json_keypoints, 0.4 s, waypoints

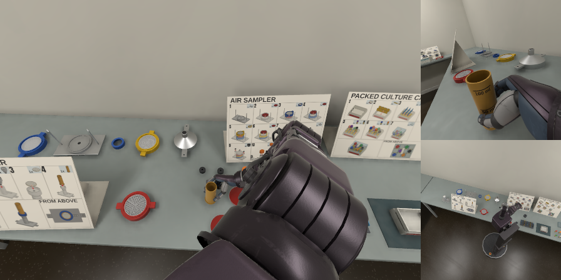R 279 -296 905, 11 80 -59, 99 -14 0, 34, tips 13 15 105, 20 61 106, 5 62 105, -8 34 53, -18 33 48. Base. Head -52 53. Camera 96 -62 1643, 38 -47 -80, -78 -62 0
{"arm": {"points": [266.3, -391.5, 976.3, 252.5, -292.1, 905.3, 306.1, -299.5, 905.1], "thumb": [12.9, 15.0, 104.6], "index": [19.6, 61.2, 105.5], "middle": [5.4, 62.1, 105.3], "ring": [-8.0, 33.6, 52.6], "little": [-17.5, 33.4, 47.5]}, "base": [0.0, 0.0, 0.000], "head": [-0.901, 0.920]}

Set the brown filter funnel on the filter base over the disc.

{"arm": {"points": [272.8, -377.3, 1054.3, 265.3, -278.3, 984.1, 304.5, -283.3, 983.9], "thumb": [13.8, 30.3, 101.8], "index": [18.7, 52.6, 103.7], "middle": [5.2, 53.3, 103.3], "ring": [-8.0, 33.6, 49.7], "little": [-17.5, 33.6, 45.3]}, "base": [-0.1, 0.0, 0.000]}
